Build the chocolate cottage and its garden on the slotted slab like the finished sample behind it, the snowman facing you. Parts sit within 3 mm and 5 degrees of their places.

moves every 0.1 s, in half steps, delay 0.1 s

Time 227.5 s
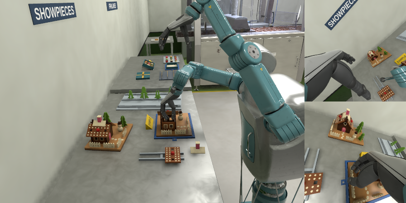C523 R516649529512595472424527559024t516527624i524567626m507567625e558606596 L523553506494600500600506496096t515512623i521394624m504394625e587561475

R500508423512466512500
R500506423512464514500
R502508423514464512500
R502508421514464512500
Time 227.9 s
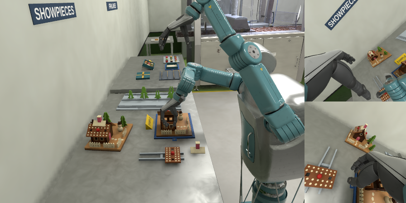C523 R516651513509598484409515539024t516527624i524567626m507567625e554604583 L523553506494600500600506496096t515512623i521394624m504394625e587561475

R502508421512466512500
R502510425512466512500
R501518431510468511500e497498444
R501532445507474509500
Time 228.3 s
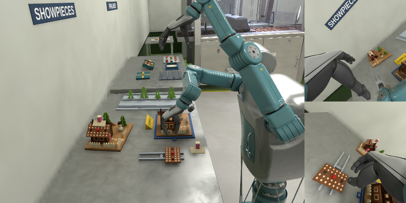C523 R516653497504600496401504516024t516527624i524567626m507567625e552604569 L523553505494600500600506496096t515512623i521394624m504394625e587561475

R502546461505482507500
R501560480503490504500
R498564490
R500554498500498500500
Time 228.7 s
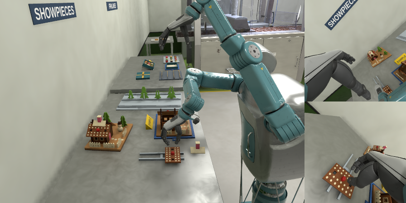C523 R515663490500600500400500505024t516527624i524567626m507567625e551607562 L523553505494600500600506496096t515512623i521394624m504394625e588561476

R502538500
R502520500
R500508500
hold
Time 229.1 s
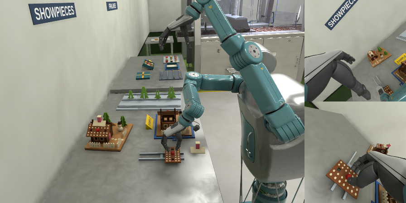C523 R516670490500600500400500504024t516527624i524567626m507567625e550612562 L523553506494600500600506496096t515512623i521394624m504394625e588561476

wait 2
R500500500
R500504500
R500512500
R500518500
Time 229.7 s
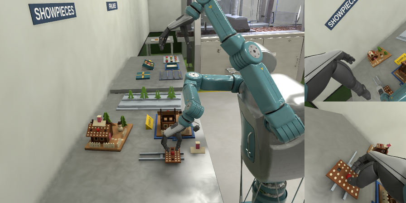C523 R516671490500600500400500504024t516527624i524567626m507567625e550612562 L523553505494600500600506496096t515512623i521394624m504394625e588561476

R500522500e499506496
R500524500 Le493502495
R500516500
R500508500
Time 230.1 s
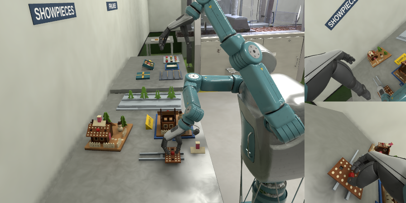C523 R516676490500600500400500504024t516527624i524567626m507567625e550614561 L523553505494600500600506496096t515512623i521394624m504394625e587561475

hold
Rt500502500i500497500m500497500
Rt500505500i500494500m500495500
Rm500495500
Rt499504500i500494500m500495500
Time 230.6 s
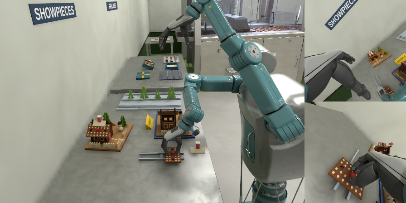C523 R516676490500600500400500504020t516529624i524565626m507564625e550614561 L523553505494600500600506496096t515512623i521394624m504394625e587561475

Rt499499500i500494500m500495500
Rt500503499i500498499m500499499
Rt501509497i499497498m500498498
Rt501514496i499497498m499496497
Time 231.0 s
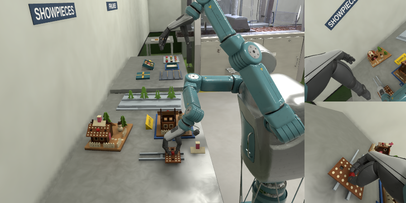C523 R516676490500600500400500504013t515530624i524558626m507559626e550614561 L523553505494600500600506496096t515512623i521394624m504394625e587561475

Rt501512497
R498498500i499495498m499495498
R498494500m500494498
R498486500
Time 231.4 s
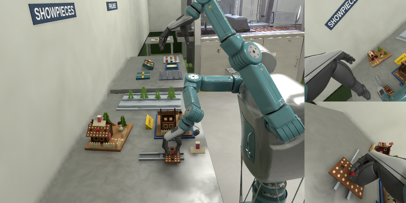C523 R516676490500600500400500504010t516534624i523559625m506560625e550615561 L523553505494600500600506496096t515512623i521394624m504394625e587561475

R500478500t500508497i500496499m500495498
R502482500t500506498i500497499m500496498
R500488500t500507498
Rt500509497i499496499m500495498
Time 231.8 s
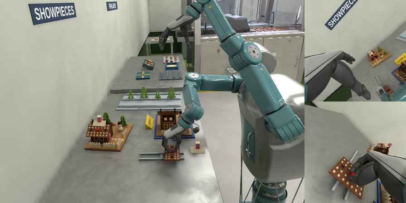C523 R516673490500600500400500504010t515533624i524558625m506560625e550613561 L523553506494600500600506496096t515512623i521394624m504394625e587561475

R500498500t500510497
Rt500511497m500494498
Ri499495499
hold
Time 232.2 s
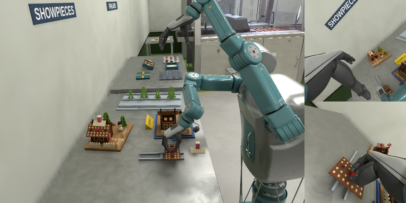C523 R515672490500600500400500504010t515534624i524558625m506560625e550613562 L523553505494600500600506496096t515512623i521394624m504394625e587561475

hold
R500498502
R499496504502496500500
R498492511504492497500
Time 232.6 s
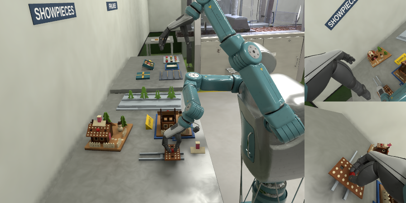C523 R516672490500600500400500504010t515534624i524558625m507560625e550613562 L523553505494600500600506496096t515512623i521394624m504394625e587561475

R499488518505484495500
R498486529509476491500
R498484537510470488500
R496484539512468488500
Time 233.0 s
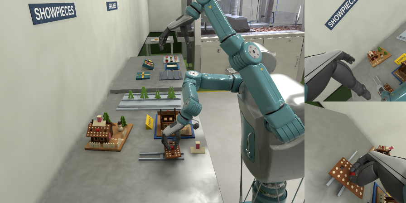C523 R515670494504600504400504493010t515534624i524558625m507560625e550611566 L523553505494600500600506496096t515512623i521394624m504394625e587561475

R496486541512466488500e506484540
R496486541512466486500
R497486543512464486500
R496486541512464486500
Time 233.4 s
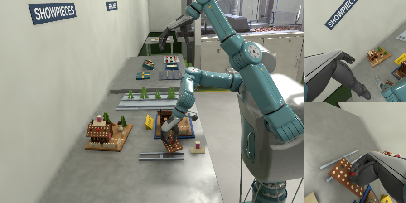C523 R515667503511598514406514471010t515534624i524558625m507560625e551608574 L523553505494600500600506496096t515512623i521394624m504394625e587561475

R498486541512464486500
R498486541514466486500
R499486543514466488500
R498486541512464488500
